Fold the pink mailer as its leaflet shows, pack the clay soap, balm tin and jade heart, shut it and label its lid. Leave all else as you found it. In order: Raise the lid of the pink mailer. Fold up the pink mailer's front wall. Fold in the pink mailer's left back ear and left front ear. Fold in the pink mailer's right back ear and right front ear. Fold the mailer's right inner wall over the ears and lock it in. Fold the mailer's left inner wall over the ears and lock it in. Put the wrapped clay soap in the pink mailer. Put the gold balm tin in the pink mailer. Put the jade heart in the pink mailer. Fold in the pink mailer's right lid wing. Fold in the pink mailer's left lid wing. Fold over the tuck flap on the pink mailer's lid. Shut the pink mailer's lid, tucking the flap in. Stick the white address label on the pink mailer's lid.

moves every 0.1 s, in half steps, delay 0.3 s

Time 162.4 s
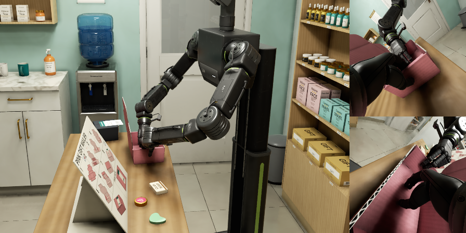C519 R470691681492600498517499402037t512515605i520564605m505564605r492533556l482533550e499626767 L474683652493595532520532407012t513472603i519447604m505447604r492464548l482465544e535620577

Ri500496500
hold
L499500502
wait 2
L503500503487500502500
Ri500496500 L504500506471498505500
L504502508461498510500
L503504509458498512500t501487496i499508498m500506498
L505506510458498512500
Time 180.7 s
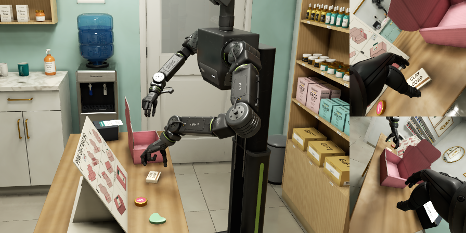C519 R472664730491596475463474411049t513508605i520570605m506570605r492533556l482533550e528585802 L482678615500600500598500482070t513502605i520420605m505419605r492466556l482467550e559612562

L502548501502496501500
L502562501i500505500m500505500
L502560501t500497500i500505500m500505500
L502544501t500497500i500505500m500505500
L504530499t500497500i500505500m500505500
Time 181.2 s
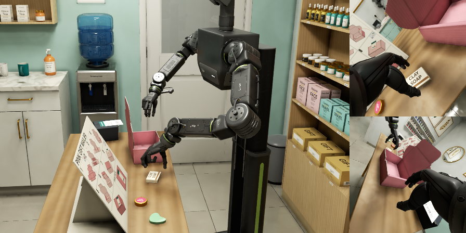C519 R472664730491596475463474411049t513508605i520570605m506570605r492533556l482533550e528585802 L482683615500600500599500484063t513499605i520424605m505423605r492466556l482467550e559615564

L503516499t500497500i500501500m500502500
Lt500497500i500499500m500499500
Lt500497500
Lt500497500
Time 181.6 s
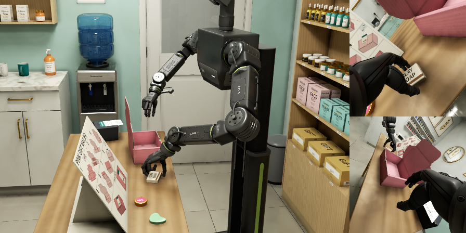C519 R472664730491596475463474411049t513508605i520570605m506570605r492533556l482533550e528585802 L482690615500600500599500484054t513496605i520429605m505429605r492466556l482467550e559618566

Lt500497500
Lt500496500
hold
Lt500496500
Lt500497500
Lt500496500
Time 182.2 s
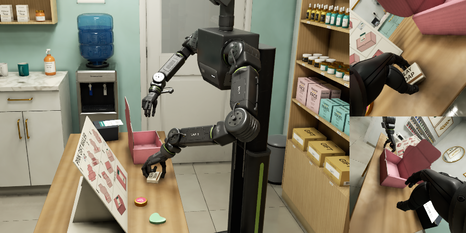C519 R472664730491596475463474411049t513508605i520570605m506570605r492533556l482533550e528585802 L482691615500600500599500484049t513490605i520428605m505427605r492466556l482467550e559618566

hold
Lt499497500
Lt500497499i500502500m500502500
Lt500489498i500506500m500506499r500500498l500500498
Lt501482496i499511500m500510499
Lt501480495i499511499m500511498r500500497l501500498
